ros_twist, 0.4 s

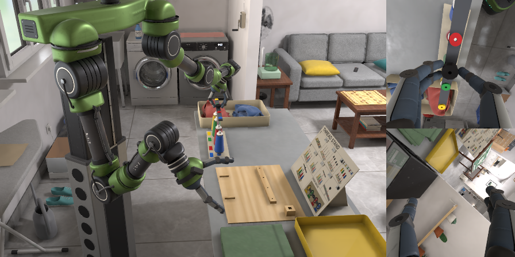R 540 -168 1293, 62 61 -50, -20 73 65, 126, tips 0 -75 146, 12 74 147, -12 74 147. L 54 830 1070, 0 0 -100, -82 -58 0, 27, tips 0 23 145, 12 -21 147, -12 -22 147. Base. Camera 904 -1007 1932, -43 78 -45, 88 48 0

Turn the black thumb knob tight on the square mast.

right_twist: {linear: {x: 0.000, y: 0.000, z: 0.000}, angular: {x: 0.00, y: 0.00, z: 0.00}}
right_gripper: {position: 0.126}
right_thumb: {thumb_x: 0.000, thumb_y: 0.000, thumb_z: 0.000}
right_index: {index_x: 0.000, index_y: 0.000, index_z: 0.000}
right_middle: {middle_x: 0.000, middle_y: 0.000, middle_z: 0.000}
left_twist: {linear: {x: 0.000, y: 0.003, z: 0.000}, angular: {x: 0.00, y: -0.01, z: -1.66}}
left_gripper: {position: 0.008}
left_thumb: {thumb_x: 0.000, thumb_y: -0.029, thumb_z: -0.009}
left_index: {index_x: 0.000, index_y: 0.024, index_z: -0.008}
left_middle: {middle_x: 0.000, middle_y: 0.024, middle_z: -0.008}
cmd_vel: {linear: {x: 0.000, y: 0.000}, angular: {z: 0.000}}
